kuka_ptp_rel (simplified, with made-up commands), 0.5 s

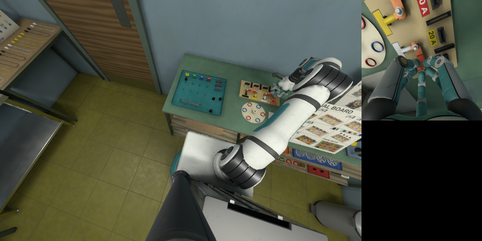R joints 27 61 61 0 58 48, 676 -318 70, 0 0 -100, 25 -97 0, 20, tips 0 -18 146, 17 -6 147, 11 15 147, -10 15 147, -17 -5 147. Torso joints 698. Base. Camera -3 201 818, 35 10 -93, 28 -96 0

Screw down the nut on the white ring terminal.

PTP_REL {A1 -0.85, A2 -1.13, A3 1.78, A4 0.08, A5 -0.74, A6 -52.29}
GRIP(20.5)
